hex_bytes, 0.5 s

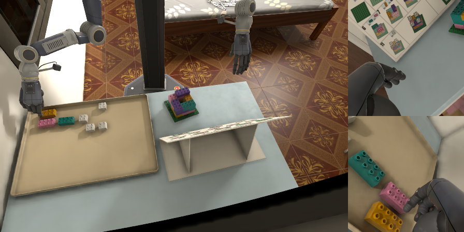R -553 783 532, -21 98 -4, 23 1 -97, 22, tips 15 21 124, 15 73 125, 6 43 74, -10 40 66, -21 39 59. L 310 703 768, 0 100 0, -3 0 100, 96, tips 15 12 123, 21 -106 124, 4 -106 125, -12 -107 122, -28 -104 102. Base. Camera 836, 3 84 55, 100 -4 0

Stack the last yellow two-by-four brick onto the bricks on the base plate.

8298078DB800800800C4F800800800800800800800800800800800800800800800800800800800800800000800800800800800800800800800800800800800800800800800800
